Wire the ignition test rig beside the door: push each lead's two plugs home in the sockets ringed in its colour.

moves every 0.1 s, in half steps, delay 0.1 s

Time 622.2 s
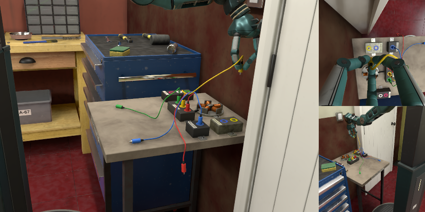C521 R567554493499597476402504521007t500487651i509505650m489506651e486499497

hold
hold
hold
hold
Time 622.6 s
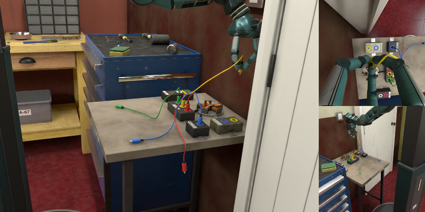C521 R567554493499597476402504521007t500487651i509505650m489506651e486499497

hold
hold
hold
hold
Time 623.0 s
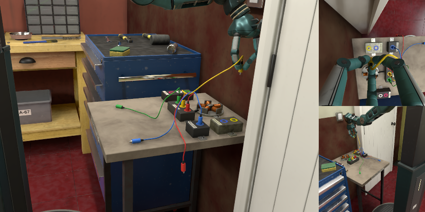C521 R567554493499597476402504521007t500487651i508505650m489506651e486499497

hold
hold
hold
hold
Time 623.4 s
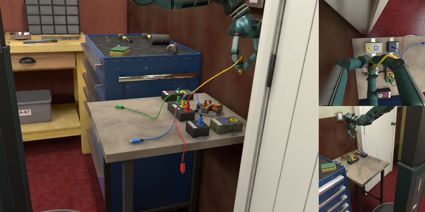C521 R567554493499597476402504521007t500487651i508505650m489506651e486499497

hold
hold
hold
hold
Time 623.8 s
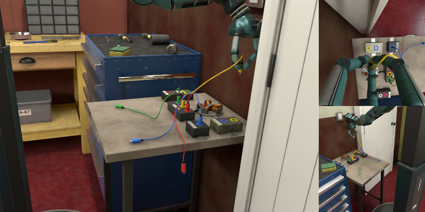C521 R567554493499597476402504521007t500487651i509505650m489506651e486499497

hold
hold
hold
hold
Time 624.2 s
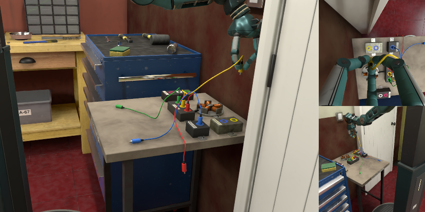C521 R567554493499597476402504521007t500487651i508505650m489506651e486499497

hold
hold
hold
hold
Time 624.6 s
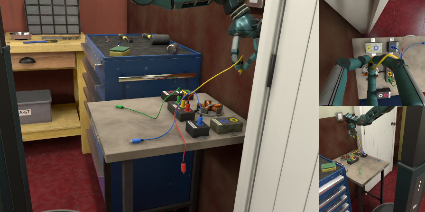C521 R567554493499597476402504521007t500487651i508505650m489506651e486499497

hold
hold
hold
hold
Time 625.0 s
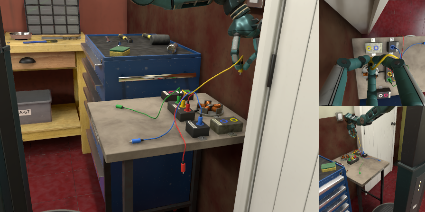C521 R567554493499597476402504521007t500487651i508505650m489506651e486499497

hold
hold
R500502500
R500510500e502510501
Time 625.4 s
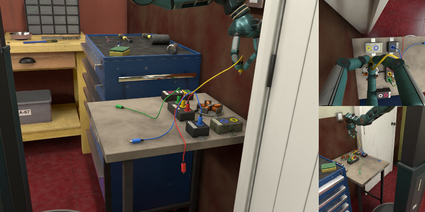C521 R567554493499597476402504521007t500487651i508505650m489506651e486499497

R500524500e502524501
R500538500e501534502
R502548499e501536502
R500544500e501538502
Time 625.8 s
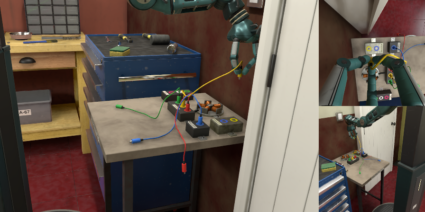C521 R567559493499597476402504521007t500487651i508505650m489506651e486504497

R500538500e501538502
R500536500e501538502
R500538500e501538502
R500536500e501538502
